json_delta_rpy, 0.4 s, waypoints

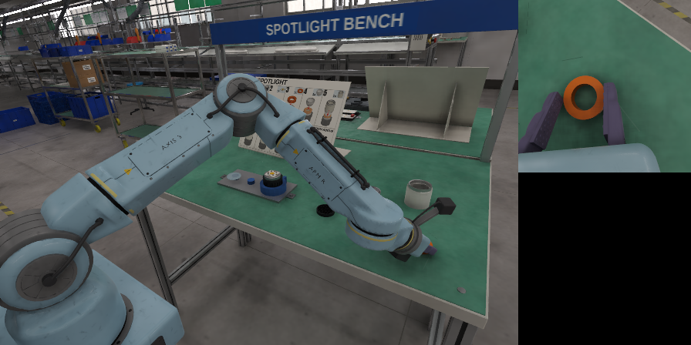R 557 -458 17, 64 -46 -62, -58 -81 0, 51. Base. Camera 1 -463 457, 70 54 -46, 58 -81 -8

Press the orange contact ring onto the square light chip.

{"arm": {"position": {"x": 0.0, "y": 0.3, "z": -0.2}, "grip": 0.54}, "base": {"forward": 0.0, "left": 0.1, "turn_left": 0.0}}
